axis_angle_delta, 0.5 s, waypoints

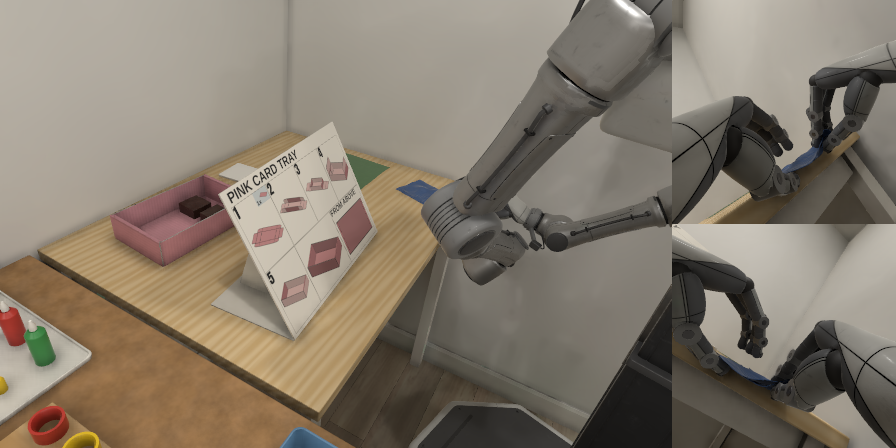R 427 -247 12, 84 20 -50, 48 12 87, 0, tips 17 41 135, 23 55 136, 6 53 136, -11 51 132. L 427 -177 13, 65 -57 -50, -38 32 -87, 31, tips 15 -27 134, 25 -74 136, 6 -75 135, -11 -73 131. Base. Camera -43 835 630, 57 -62 -54, -70 -71 7

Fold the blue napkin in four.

right position: 0.0 0.0 0.0; gripper: 0.0; thumb: 0.3 2.4 -1.0; index: -0.2 -1.5 -0.6; middle: 0.0 -0.7 -0.3; ring: 0.0 0.1 0.0
left position: 0.0 0.0 0.0; gripper: 1.3; thumb: 0.2 -0.8 0.0; index: 0.0 1.1 0.0; middle: 0.0 1.0 0.0; ring: 0.0 1.0 0.0
base: 0.0 0.0 0.0
